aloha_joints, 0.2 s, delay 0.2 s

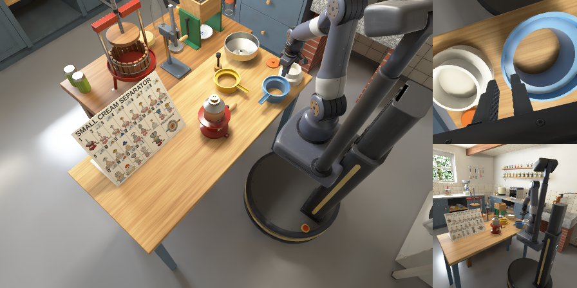R joints 32 24 113 0 43 -33, 338 -174 112, 1 0 -100, -1 100 0, 19. Torso joints 481. Base. Camera -66 838 1155, 33 -39 -86, -76 -65 1
[0.563, 0.414, 1.975, 0.009, 0.749, -0.576, 0.17, 0.481, 0.000, 0.000, 0.000]

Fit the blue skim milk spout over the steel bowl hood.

[0.563, 0.513, 1.994, 0.010, 0.631, -0.578, 0.17, 0.481, 0.000, 0.000, 0.000]
